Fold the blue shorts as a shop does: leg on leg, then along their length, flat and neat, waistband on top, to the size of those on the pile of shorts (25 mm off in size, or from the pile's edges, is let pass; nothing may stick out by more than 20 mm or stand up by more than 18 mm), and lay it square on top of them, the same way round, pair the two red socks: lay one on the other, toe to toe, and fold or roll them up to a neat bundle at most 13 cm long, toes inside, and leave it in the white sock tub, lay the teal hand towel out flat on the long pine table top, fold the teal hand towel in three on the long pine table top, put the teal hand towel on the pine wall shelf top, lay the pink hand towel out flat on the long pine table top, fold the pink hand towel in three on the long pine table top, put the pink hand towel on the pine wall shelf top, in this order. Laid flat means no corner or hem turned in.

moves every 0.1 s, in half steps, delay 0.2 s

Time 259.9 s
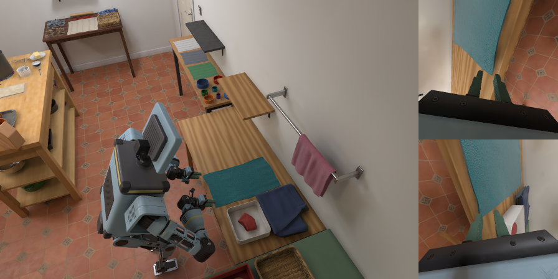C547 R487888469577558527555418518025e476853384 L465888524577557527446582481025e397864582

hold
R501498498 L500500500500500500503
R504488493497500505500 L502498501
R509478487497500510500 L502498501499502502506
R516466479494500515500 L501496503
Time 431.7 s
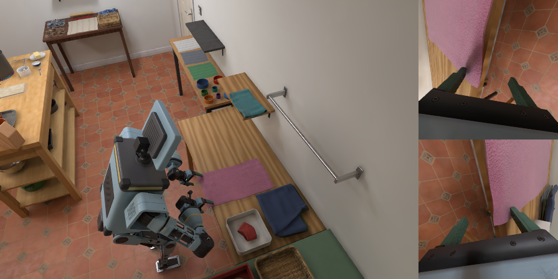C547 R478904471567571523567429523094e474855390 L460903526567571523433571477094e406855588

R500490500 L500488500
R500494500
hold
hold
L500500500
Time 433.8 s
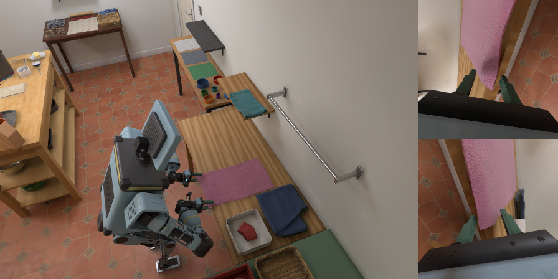C547 R485900474585543530541410514049e473857391 L466899528586543529460590486049e406857587

R494492499500500500491 L495492497500500500491
R492492498 L493492496
R492494498500500500492 L493494496500500500492
R493496496 L492496498
R495496497500500500490 L494498499500500500492
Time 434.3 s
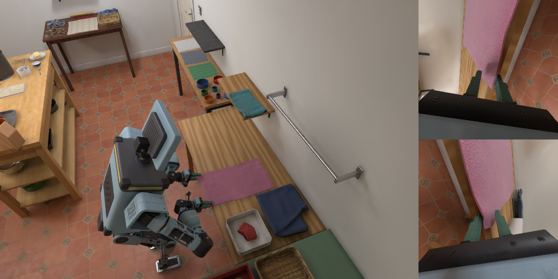C547 R483897473585543530540410514022e473857391 L464896528586542529460591486022e405857587

R496500498500500500492 L496500500
R496504498500500500496 L496502498500500500495
R496504498 L496504498
R496504498500500500495 L496504498500500500492
R496506500 L496506498
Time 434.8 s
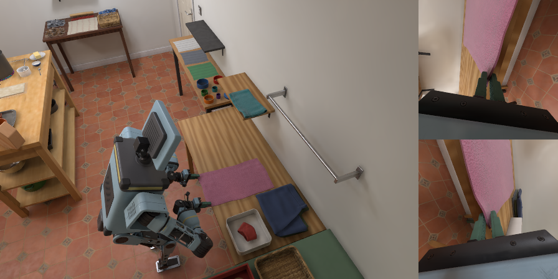C547 R482897473585543530540410514006e472858390 L463896528586542529460591487008e405858587

R496508500
hold
hold
hold
hold
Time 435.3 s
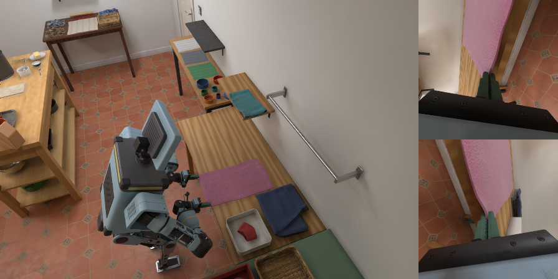C547 R482897472586541530539409513003e472858391 L462897527586542529460591487002e405858586

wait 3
R495498497497498505500 L500492500498500504500
R495488497497498510500e510488498 L497482501497500505500e508488506
R496474498495500513500e514482498 L497472501497500510500
R498462499494500515500e516478499 L500466500495498513500
R498460499493500517500 L500462500493498517500
R500460500492500519500 L500462500492500519500
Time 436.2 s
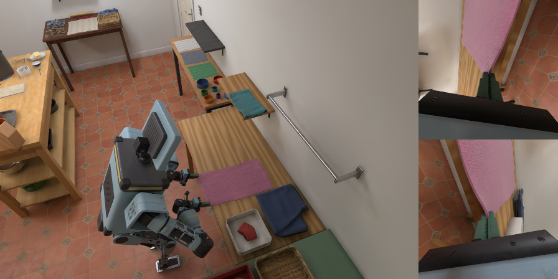C547 R481893472582548529546413516003e475855390 L462892528583547529455588485002e407855588

R502460501492500520500 L502462501492500520500
R502460501493500521500 L502462501493498521500
R502462501493502521500 L502462501493498521500
R502462501493500521500 L501460498492500520500
R502460501492500520500 L502460501492500520500e519470508
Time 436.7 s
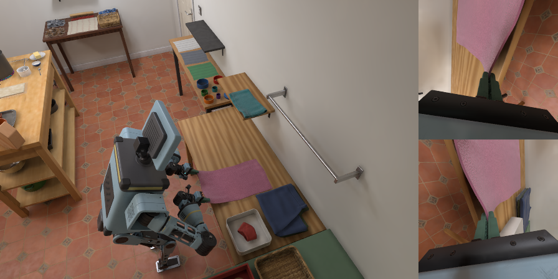C547 R481882472572564525561423521003e479849391 L462882528573564526440577479002e410850590

R502460501492500520500 L502460501492500520500
R502462501493500521500 L502462501492500520500
R500462500492500523500e518468509 L500462500492500523500
R502460501492500523500e523454512 L503460499492500523500e525460504
R502460501492500523500e524444510 L503460499492500523500e528444508
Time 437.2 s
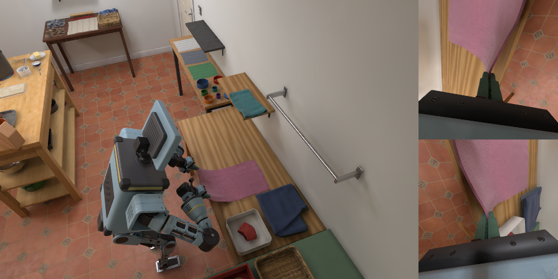C547 R481872472558579520574438526003e483841393 L462871528559578520426563474002e415842591

R502462501491500525500e523440508 L502460501490500524500e522440509
R502460501491500525500e520438506 L502460501490500524500e518440509
R502460501491500525500e518438505 L502460501490500524500e514438507
R502460501491500525500e513440505 L502460501491500525500e515438506
R504460502491500525500e512442504 L504460500491500525500e512440504
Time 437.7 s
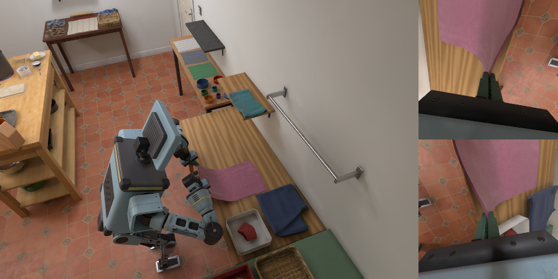C547 R482860472538592513587460530003e489825395 L463859528539591513414541470002e421826593

R504460502492500523500e507444504 L504460500491500522500e508444502
R502468501492498519500e505454503 L502466501492500519500e505456503
R502476501494498515500e504468502 L500476500494500515500e504468502
L500488500
R500494500
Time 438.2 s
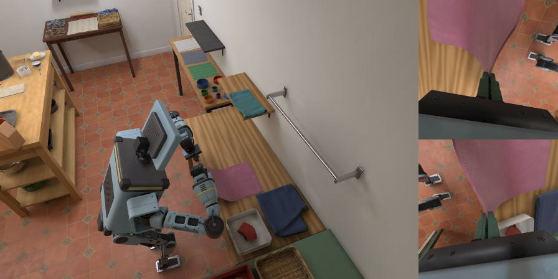C547 R483851473519598507592479533003e491812396 L464850528521598507408522468002e423813594

L500500500499500502500
R500500500
hold
hold
hold
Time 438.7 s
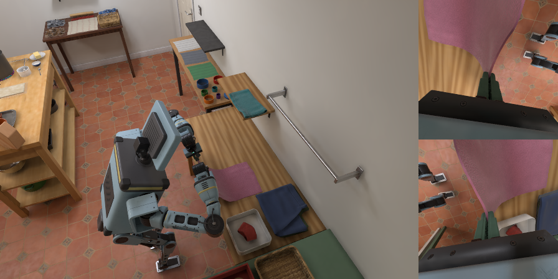C547 R483850473519598507592480533003e491811396 L464849528520598507408521468002e423813594

hold
R508502502497500505500 L508502502498500504500e501494498
R519504503497500510500 L520506504498500508500e504486497
R531508505495500513500 L531508505495500513500e507482495
R537512506494502515500 L537510508494500515500e512492490
R537514506494502515500 L538512509493500517500e513502489
R537514508494500515500 L537516508493500517500
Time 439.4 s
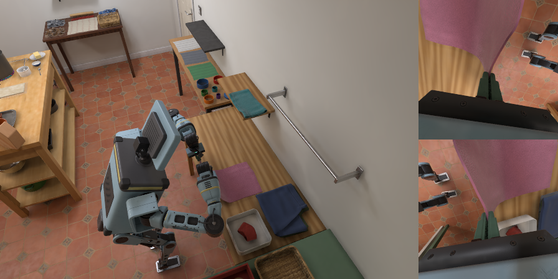C547 R488851474511599504594488533003e491812397 L469850529513599504406513467002e425810592

R535516507495500513500 L537516508494500515500
R533520506495500513500 L534520509495500513500
R533522506496500512500 L532522508496500512500
R532524508497500510500 L532524508497500510500
R532528508498500508500 L532528508496500507500
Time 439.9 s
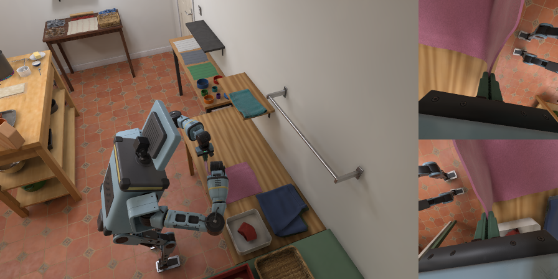C547 R498856475498600499595503532003e492815400 L479855531498600499406498467002e429813588

R530530507498500508500 L529530509496500507500
R529532506495500509500 L529532509497500510500
R529534506495500509500 L530534507497500510500
R529534506498500508500 L529534506496500507500
R528536508498500508500 L526534507496500507500
